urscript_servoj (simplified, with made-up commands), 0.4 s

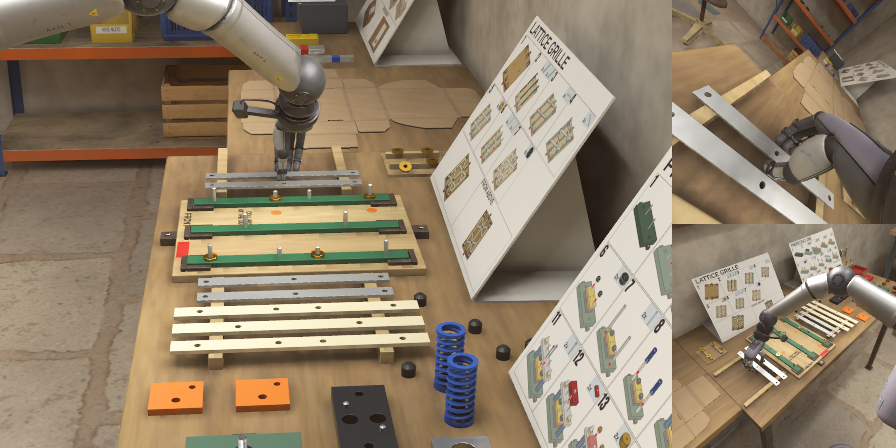R joints 110 14 26 70 13 -40 -84, 562 -33 25, -10 3 -99, 30 95 0, 29, tips 13 19 104, 18 60 105, 3 60 105, -10 60 102. Torso joints 727. Base. Camera 113 -1562 628, 30 86 -40, 94 -33 1
servoj([1.9244, 0.2412, 0.4495, 1.2153, 0.2223, -0.6976, -1.4725])
rq_move(164)
set_thumb([0.013, 0.019, 0.104])
set_index([0.018, 0.060, 0.105])
set_middle([0.003, 0.060, 0.105])
set_ring([-0.010, 0.060, 0.102])
set_torso([0.727])
set_base([0.000, 0.000, 0.0000])

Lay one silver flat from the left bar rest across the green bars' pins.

servoj([1.9167, 0.2416, 0.4515, 1.2118, 0.2217, -0.6932, -1.4764])
rq_move(189)
set_thumb([0.013, 0.023, 0.104])
set_index([0.018, 0.055, 0.105])
set_middle([0.003, 0.056, 0.105])
set_ring([-0.010, 0.056, 0.102])
set_base([0.000, 0.000, 0.0002])
